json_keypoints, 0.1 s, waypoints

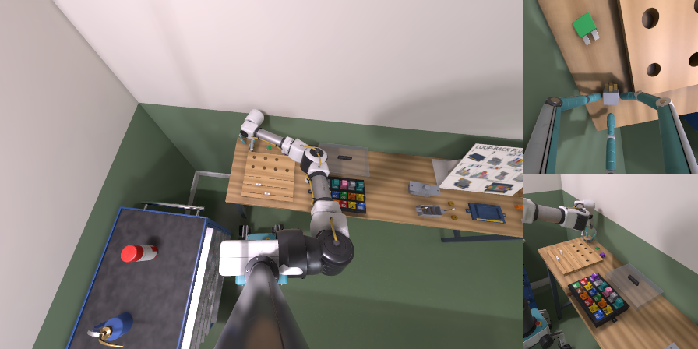R 664 71 16, 6 16 -98, -61 78 9, 43, tips 0 -28 200, 24 14 199, -24 14 199. Base. Camera 36 -5 1113, 36 0 -93, -1 -100 0
{"arm": {"points": [656.4, 51.0, 133.7, 683.5, 45.8, 12.7, 644.7, 95.5, 18.4], "thumb": [0.0, -28.0, 199.6], "index": [24.4, 14.0, 199.5], "middle": [-24.2, 14.0, 199.5]}, "base": [0.0, 0.0, 0.000]}

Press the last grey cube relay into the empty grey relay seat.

{"arm": {"points": [657.7, 52.3, 133.3, 681.5, 51.4, 12.8, 649.3, 92.6, 17.5], "thumb": [0.0, -23.0, 199.6], "index": [20.4, 12.0, 199.5], "middle": [-20.3, 12.0, 199.5]}, "base": [0.3, -0.7, 0.000]}
